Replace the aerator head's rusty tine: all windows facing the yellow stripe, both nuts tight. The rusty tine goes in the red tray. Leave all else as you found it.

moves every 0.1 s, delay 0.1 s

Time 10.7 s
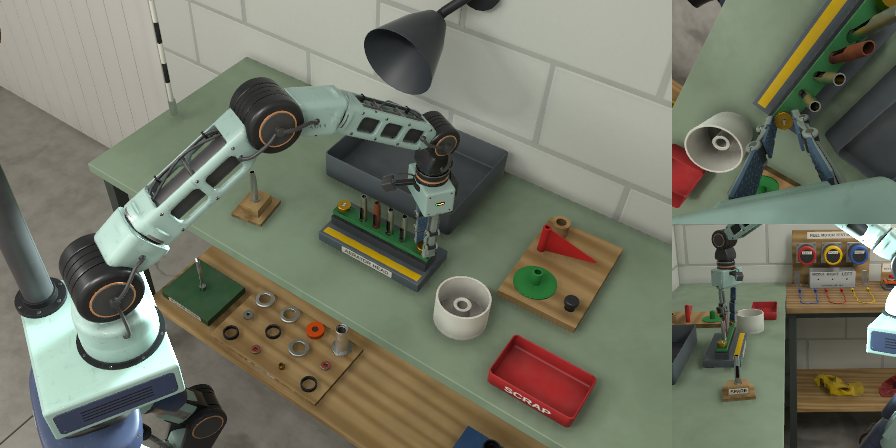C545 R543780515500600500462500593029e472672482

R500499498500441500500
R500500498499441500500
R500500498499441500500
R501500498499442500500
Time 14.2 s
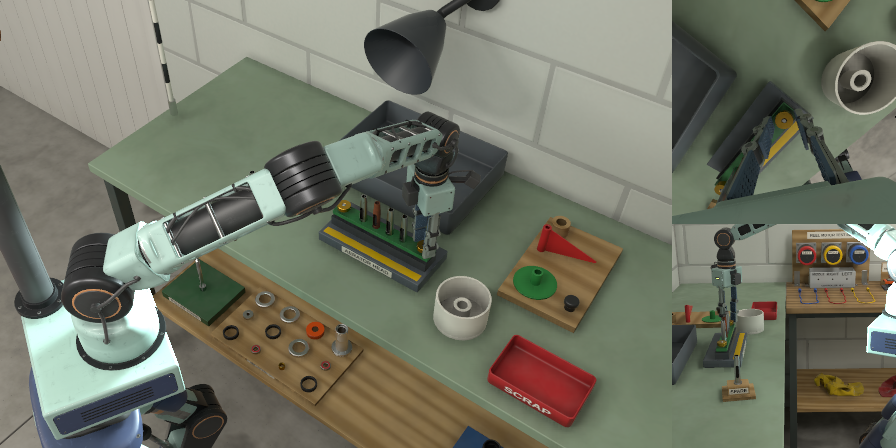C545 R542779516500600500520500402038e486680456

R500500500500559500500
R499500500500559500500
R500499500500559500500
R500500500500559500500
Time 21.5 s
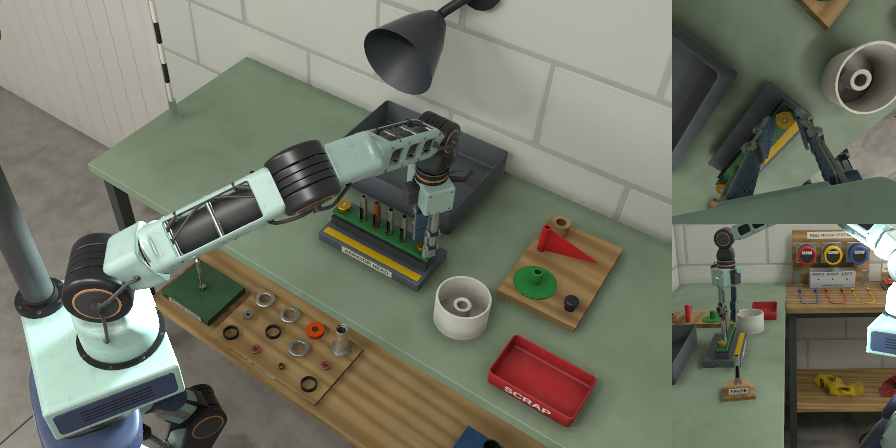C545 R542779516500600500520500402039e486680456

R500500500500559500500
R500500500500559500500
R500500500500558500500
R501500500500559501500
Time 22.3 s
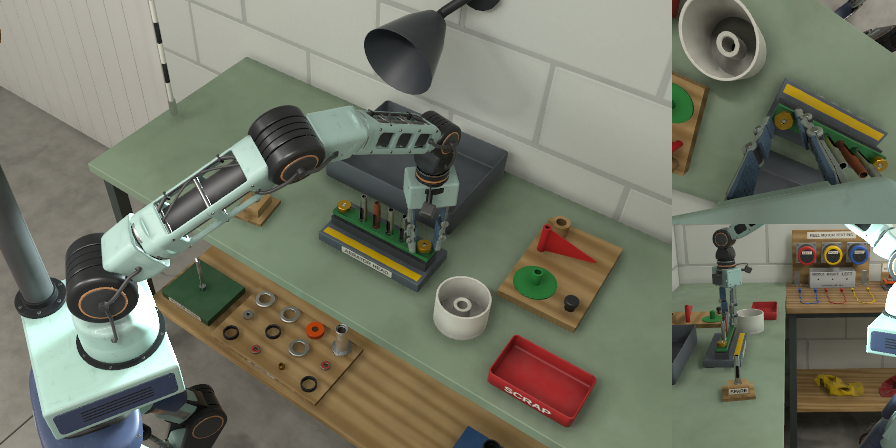C545 R543779515500600500400500502039e479674467

R500501499500558500500
R500501500500560500500
R500500500500560500500
R500499500500558500500
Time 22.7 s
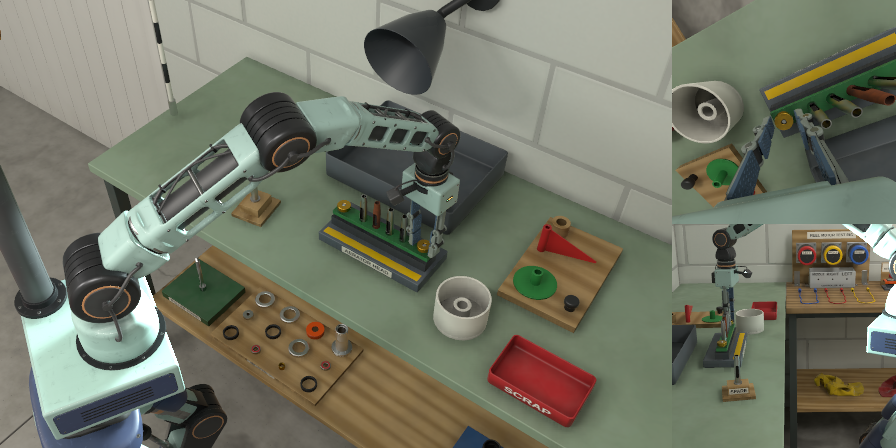C545 R543779515500600500439500579039e476672473

R500500500500558500500
R500500500500559500500
R500500500501559500500
R500500500501558500500
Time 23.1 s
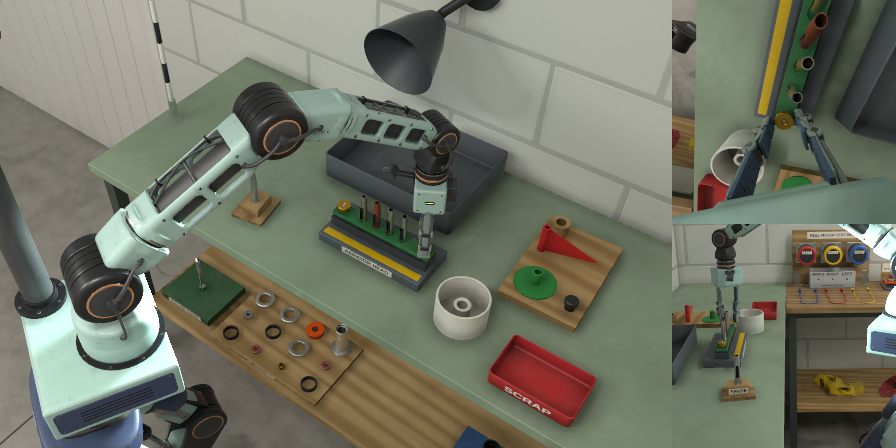C545 R543779515500600500523500597039e473672479

R500500500500558500500
R500501500500559500500
R500501500500559500500
R500500500500558500500
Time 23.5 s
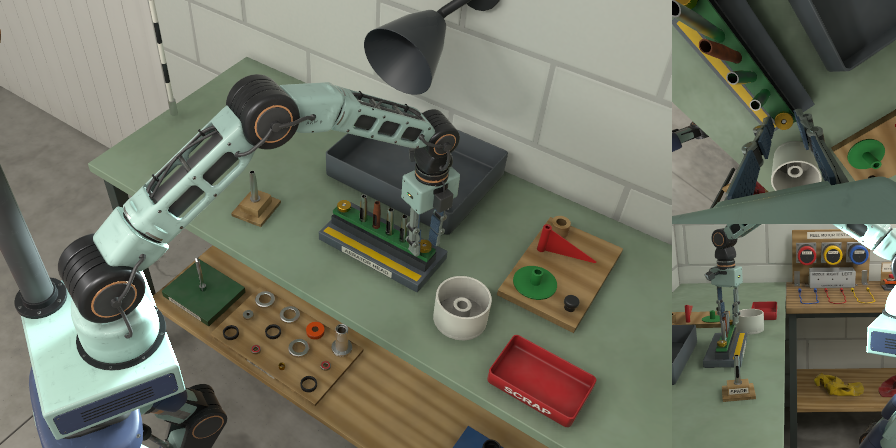C545 R543779515500600500590500543039e470672485

R500500500500558500500e495502510
R500500500500558500500
R500500499500560500500
R500501500500559500500
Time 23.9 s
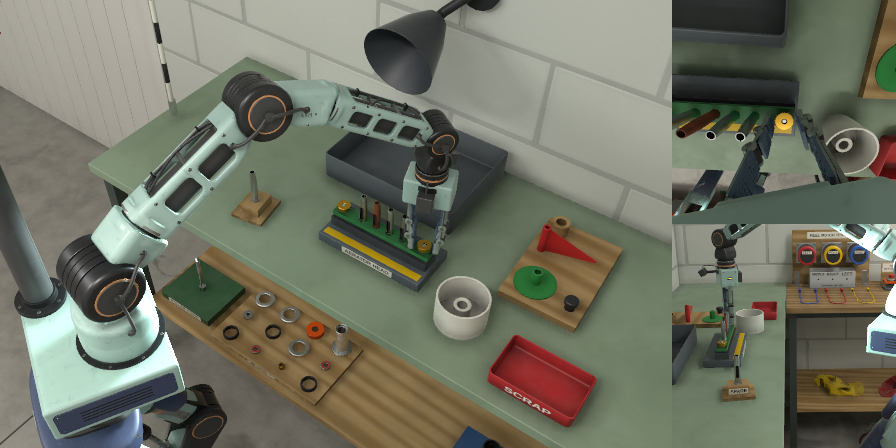C545 R543779515500600500590500457039e467673490

R500500500500555500484
R500500500500534499500
hold
R500500500500501500500
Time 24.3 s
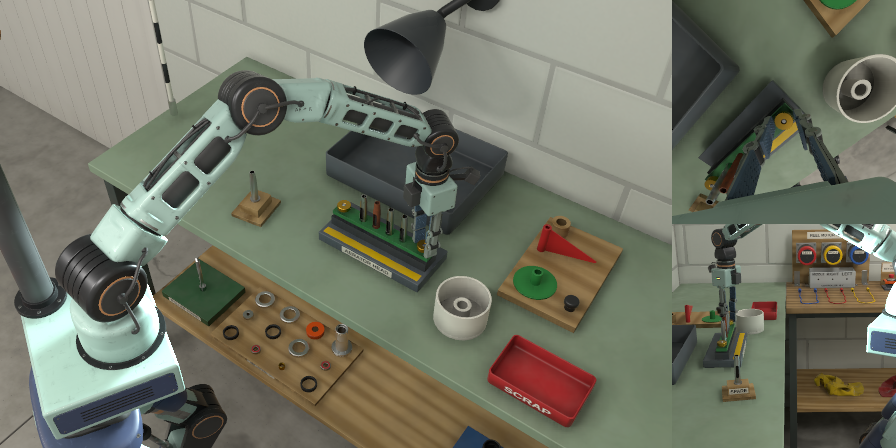C545 R543779515500600500537500407031e465675495

hold
hold
R500500500500496500500
R500500500500475500500
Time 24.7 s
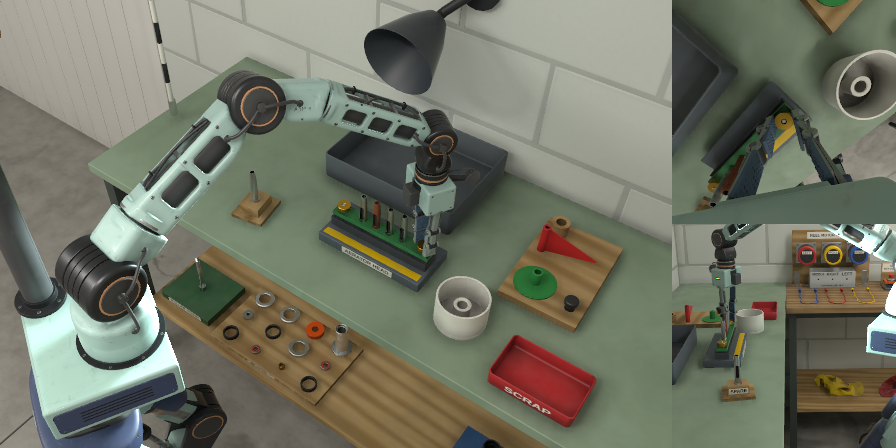C545 R543779515500600500536500407029e465675495

R500500500500453500500
R500500500500443500500
R500500500500442500500
R500500500499441500500
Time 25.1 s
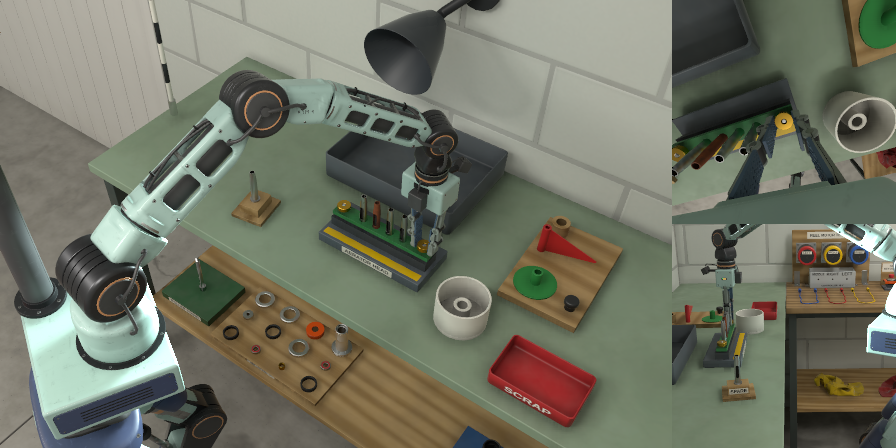C545 R543779515500600500582500442029e467673491

R500499500499441500500
R500499500500441500500
R500499500500441500500
R500499500500441500500
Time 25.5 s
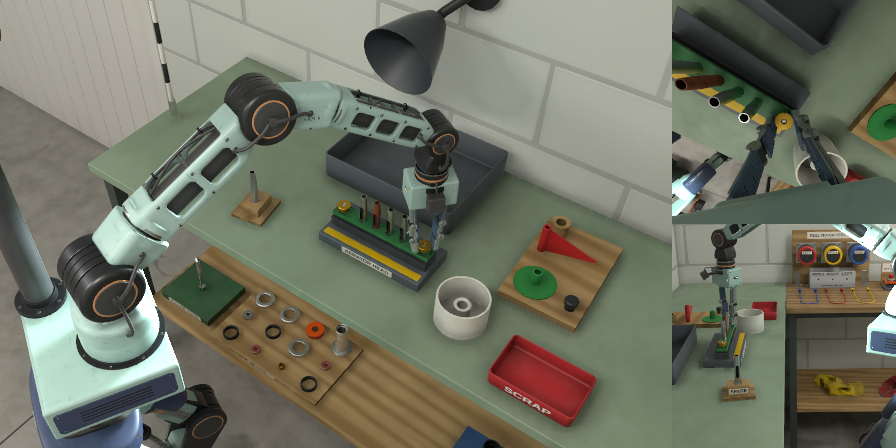C545 R543779515500600500596500528029e469672486

R500499500500442501500
R500499500500441501500
R500499500500441500500
R500499500500440500500
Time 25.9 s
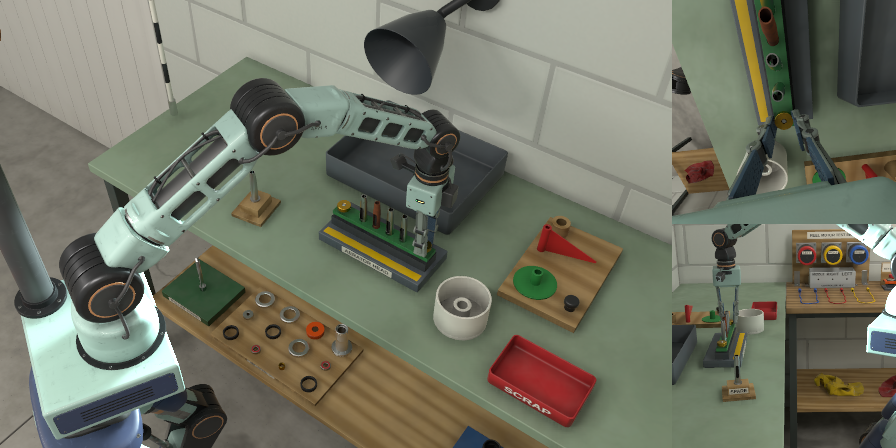C545 R543779515500600500539500592029e472671480

R500499500500442500500
R500499500500442500500
R499499500499441500500
R499499500499441500500e508504485
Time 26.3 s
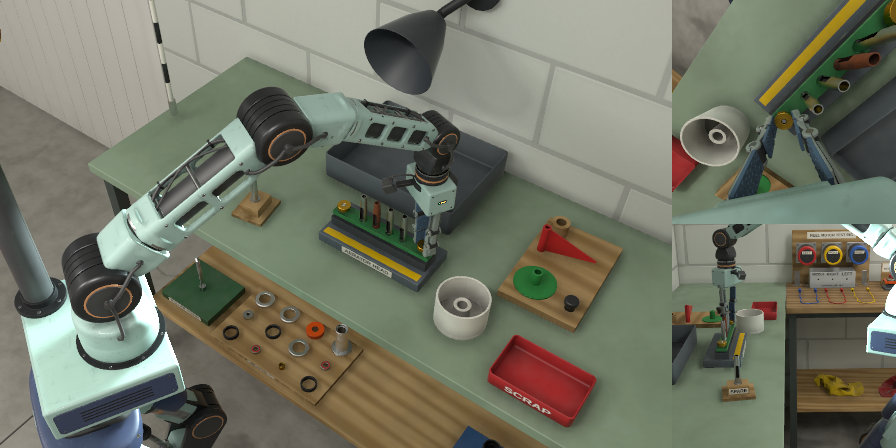C545 R543779515500600500452500588029e476672474

R499499500500441500500
R499499500500442500500
R499499500500441500500
R499499500500441500500
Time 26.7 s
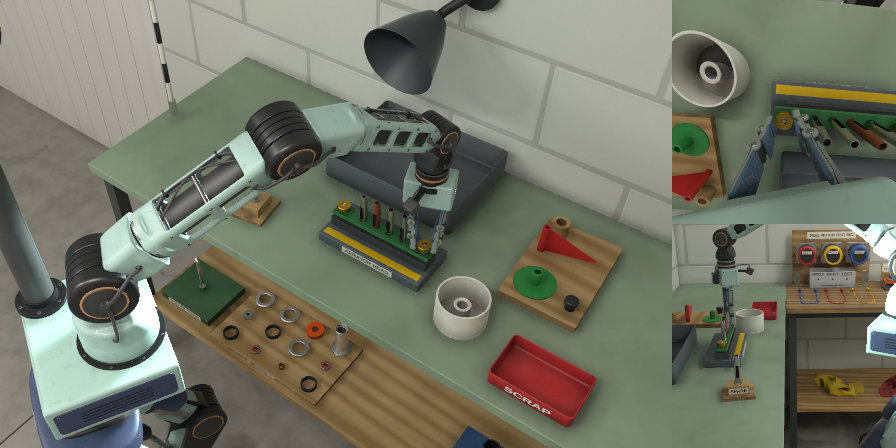C545 R543779515500600500402500518029e479673468

R499499500500442500500
R499499500500442500500
R499499500500441500500
R499499500500441500500
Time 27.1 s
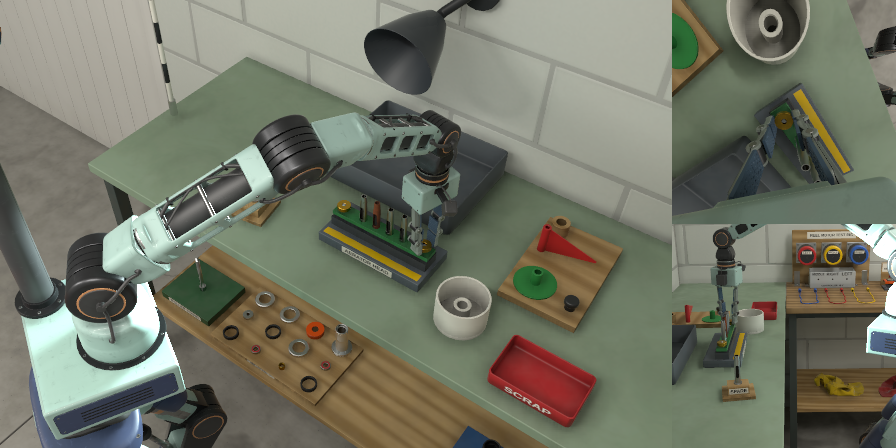C545 R543779515500600500425500434029e482676463

R499499500500442500500
R499499500500441500500
R499499500500440500500e508510487
R499499500500441500500
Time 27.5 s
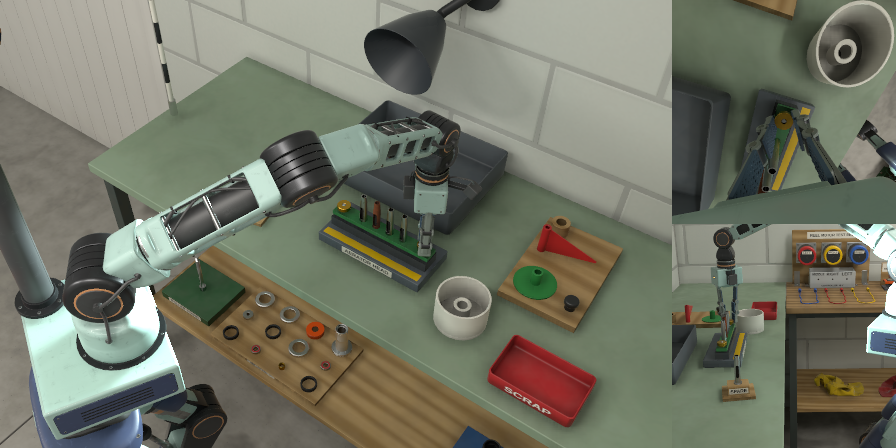C545 R543779515500600500504500400029e485679458

R499499500500446500510
R499499500500467500509
R499499500500488500500
hold
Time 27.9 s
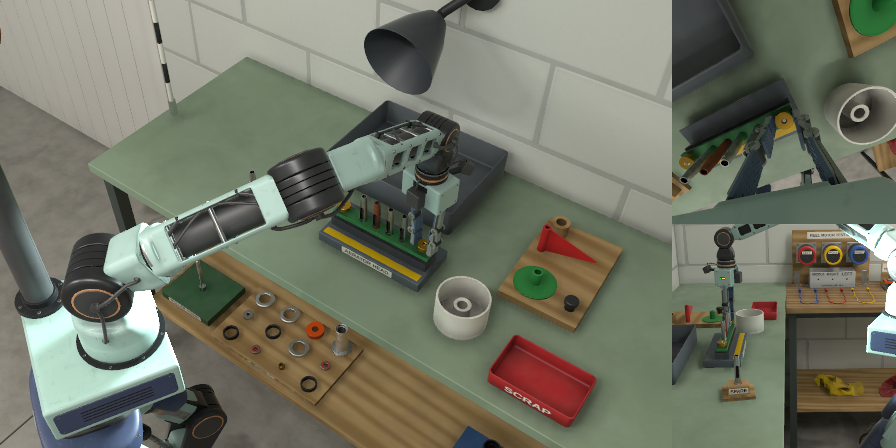C545 R542779516500600500570500428036e487682454

hold
hold
hold
R500500500500525501500
R500500500500550501500
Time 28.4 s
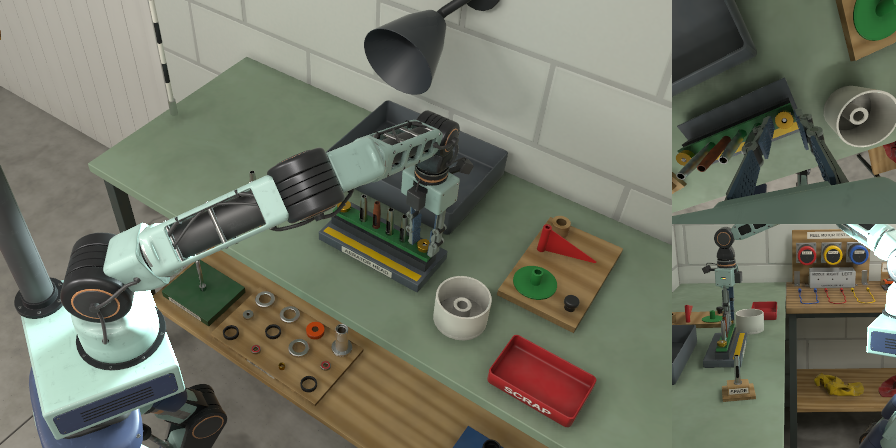C545 R542779515500600500568500426038e487682454

R500500501500559500500
R501500500500559500500
R500500500500559500500
R500500500500558500500
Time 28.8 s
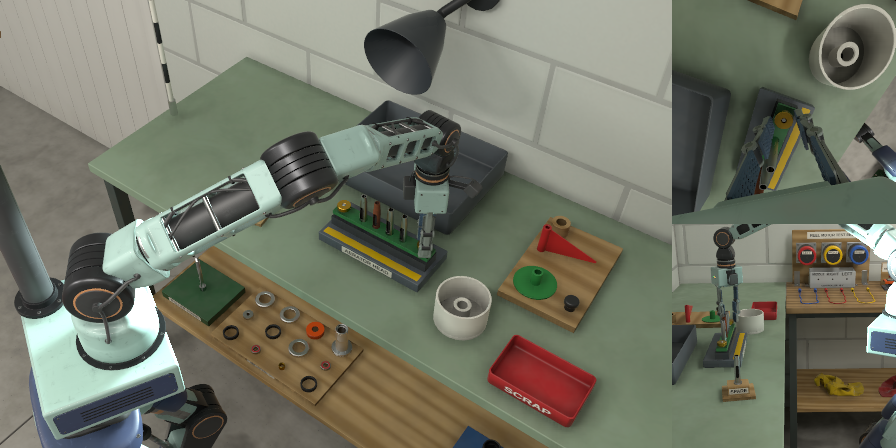C545 R543779515500600500486500401038e485679458

R500499500500558500500e495494509
R500500500500559500500
R501500500500558500500
R500500501500558500500
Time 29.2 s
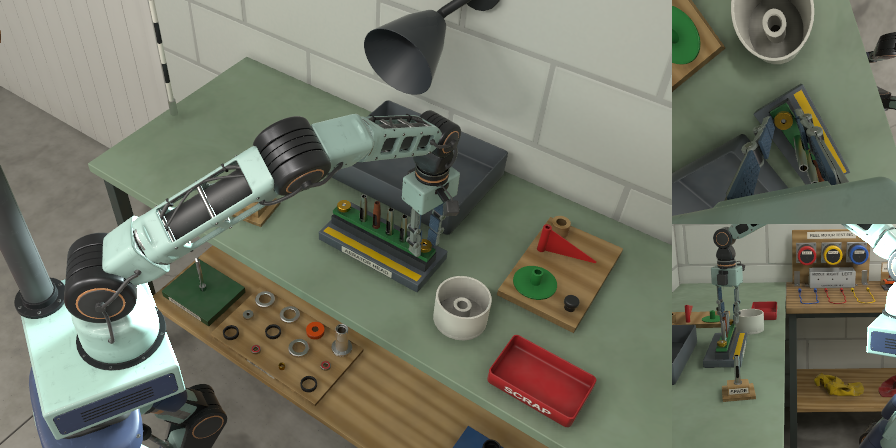C545 R543779515500600500414500448038e482676462

R500500500500559500500
R500500500500559500500
R500500500500558500500
R500500500500558500500
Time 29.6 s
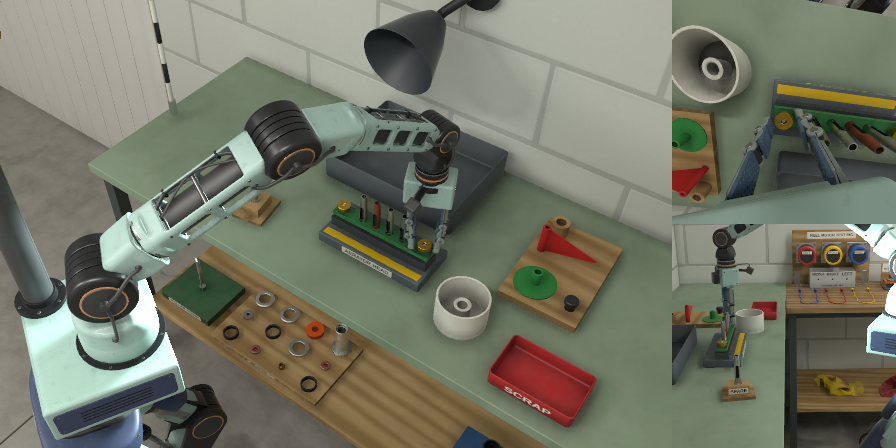C545 R543779515500600500406500535038e479673468

R500500500500559500500
R500500500501558500500
R500500500501558500500
R500500499500558500500
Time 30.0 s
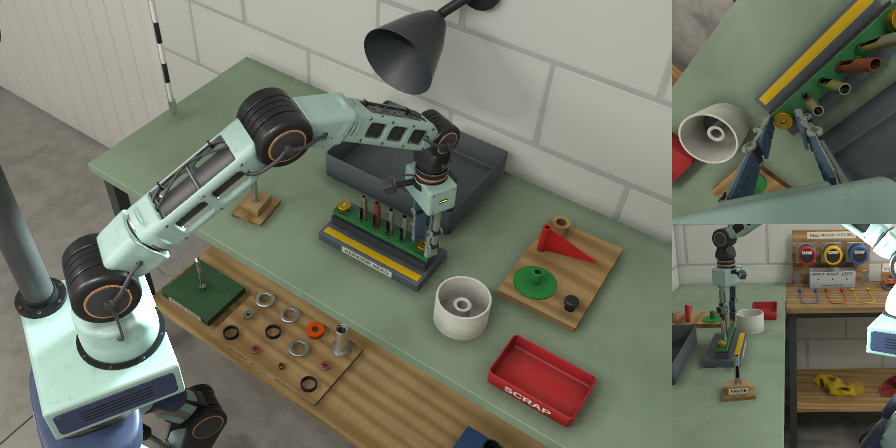C545 R543779515500600500468500595038e475672474

R500500500500559501500
R500500500500558500500
R500501500500559500500
R500500501500558500500
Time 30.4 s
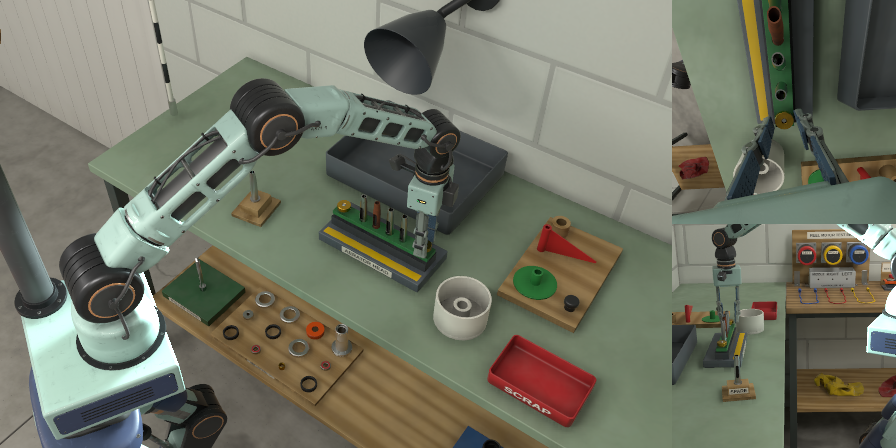C545 R543779515500600500554500584038e472671480

R500500500500558500500
R500500500500559500500e494501510
R500500500500559500500
R500500500500559500500
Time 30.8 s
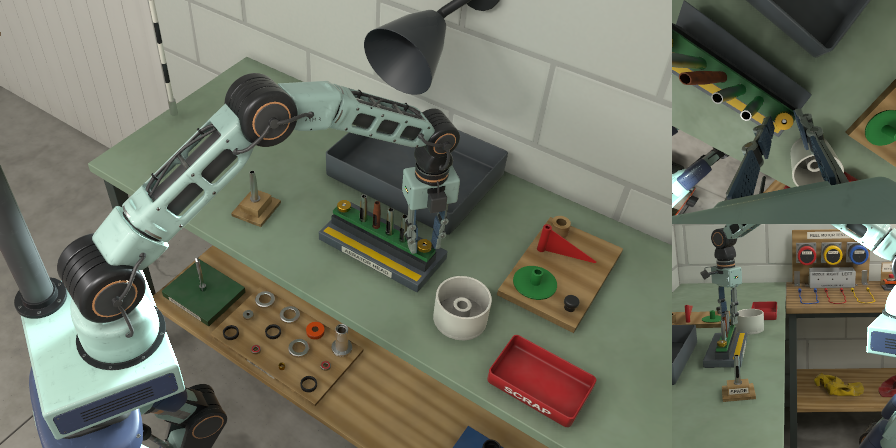C545 R543779515500600500599500511038e469672486

R499500500501558500500
R500501499500558499500
R500501499500559500500
R500501501500555500484
